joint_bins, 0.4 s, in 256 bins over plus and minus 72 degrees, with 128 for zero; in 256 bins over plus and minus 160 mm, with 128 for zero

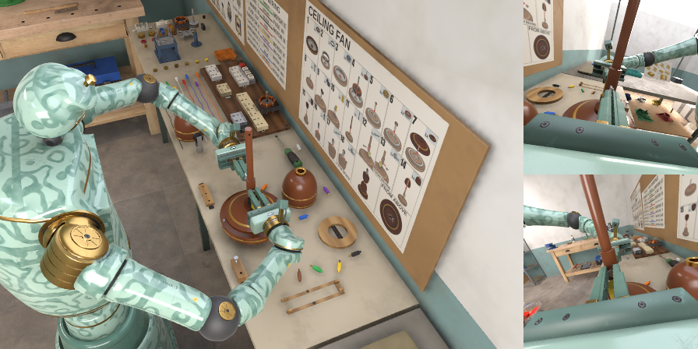R joints 60 31 -70 73 -39 65 -121, 523 -18 165, -5 100 2, 100 5 -1, 10. L joints 82 38 -109 74 -1 67 -146, 525 68 159, -1 -100 0, -100 1 1, 2. Torso joints 313. Base. Camera 212 -854 1103, 27 67 -70, 93 -38 -1

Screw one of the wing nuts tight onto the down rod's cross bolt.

128 128 128 128 128 128 128 0 127 126 129 129 129 125 129 0 128 128 128 128
